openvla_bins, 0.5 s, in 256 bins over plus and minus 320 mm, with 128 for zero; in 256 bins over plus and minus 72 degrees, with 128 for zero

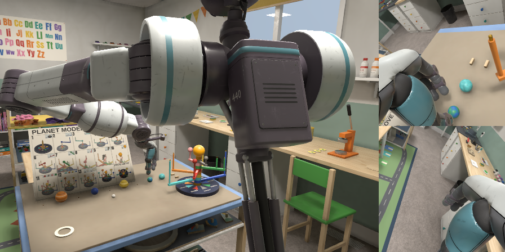R 272 -121 1586, -4 98 20, -29 -20 93, 119, tips 21 -14 152, 30 130 154, 6 130 155. L -189 203 1285, -4 98 19, -5 19 -98, 34, tips 21 -31 153, 34 -85 154, 9 -85 154. Camera 536, 3 -98 -20

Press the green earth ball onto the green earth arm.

128 128 128 128 128 128 255 128 128 128 128 128 128 128 128 128 128 141 131 128 128 128 73 128 128 128 128 128 128 128 128 128
